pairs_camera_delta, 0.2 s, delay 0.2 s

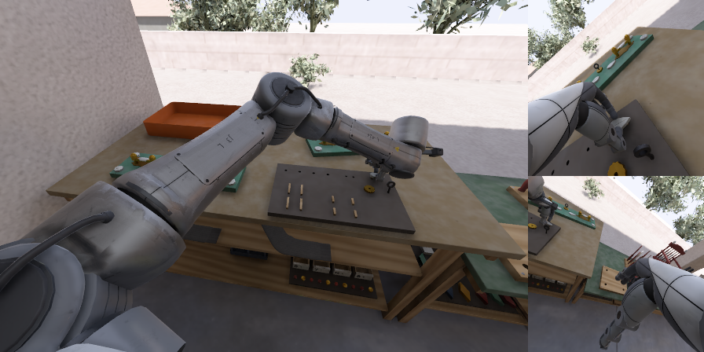R 612 124 205, 0 78 63, 49 -55 68, 104, tips 9 -10 133, 25 112 135, 7 113 135, -11 113 131. L 383 -4 715, 0 78 63, -17 62 -77, 7, tips 17 -34 122, 19 -67 124, 7 -47 71, -11 -44 63. Base. Head 29 39. Camera 481, 0 -78 -63

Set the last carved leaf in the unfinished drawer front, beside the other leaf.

R: position x=+0 y=+0 z=+0 rotation rx=+0.0 ry=+0.1 rz=+0.0 | L: position x=+0 y=-17 z=-14 grip=-7 thumb thumb_x=+0 thumb_y=-5 thumb_z=-1 index index_x=+1 index_y=+5 index_z=-2 middle middle_x=+0 middle_y=-1 middle_z=-3 ring ring_x=+0 ring_y=+0 ring_z=-2 | base forward=+0 left=+0 turn_left=+0.0 | head pan=-0.1 tilt=+0.0
